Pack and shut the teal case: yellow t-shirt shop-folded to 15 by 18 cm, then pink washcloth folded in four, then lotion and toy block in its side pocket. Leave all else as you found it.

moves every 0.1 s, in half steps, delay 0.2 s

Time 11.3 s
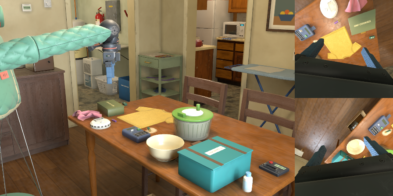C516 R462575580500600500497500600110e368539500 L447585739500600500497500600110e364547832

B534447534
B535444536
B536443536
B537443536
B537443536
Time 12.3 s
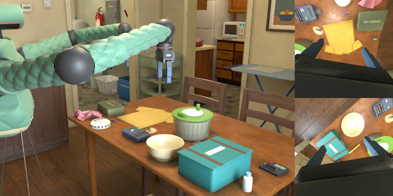C516 R523576580500600500472500596110e452539479 L467585730500600500472500596110e363547799

B536442536
B536444535
B536444535
B534446534
B533448533
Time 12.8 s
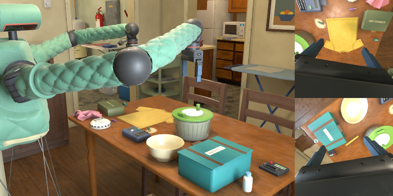C516 R553575585500600500459500591110e496539476 L478584727500600500459500591110e366547781

B532449533
B531452531
B529454529
B528456527
B525459525
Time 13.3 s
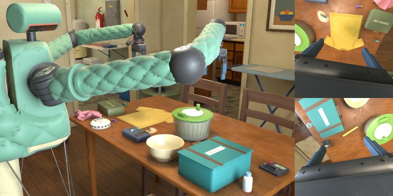C516 R579575594500600500449500586110e534539479 L488584726500600500449500586110e370547767

B523462524
B522465523
B520468520
B518471518
B516474516
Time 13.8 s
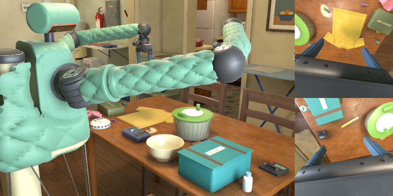C516 R598575603500600500441500581110e563539483 L495584726500600500441500581110e374547757

B514478514
B511482511
B509485509
B507489507
B504493505
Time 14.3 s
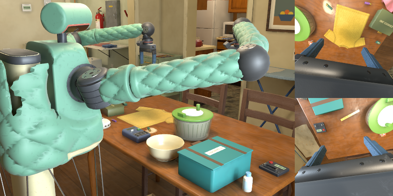C516 R608576608500600500438500578110e576539486 L500585726500600500438500578110e377547752

hold
hold
hold
hold
hold
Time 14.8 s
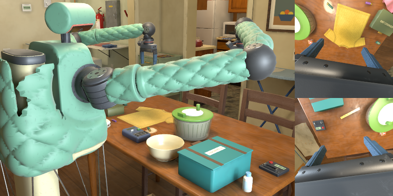C516 R611575610500600500436500577110e581539488 L501584726500600500436500577110e377547750

hold
E511499
E535496
E568492
E601488
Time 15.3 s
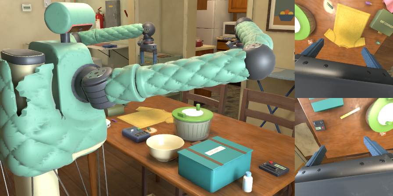C516 R611576610500600500436500577110e581539488 L501585726500600500436500577110e378547750

E627485
E641484
E642484
E630485
E604488
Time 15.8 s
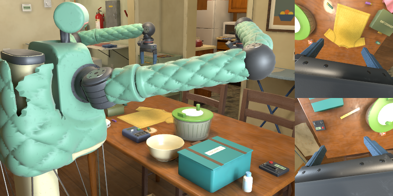C516 R611575610500600500436500577110e581539488 L501585726500600500436500577110e378547750

E569492
hold
hold
hold
hold
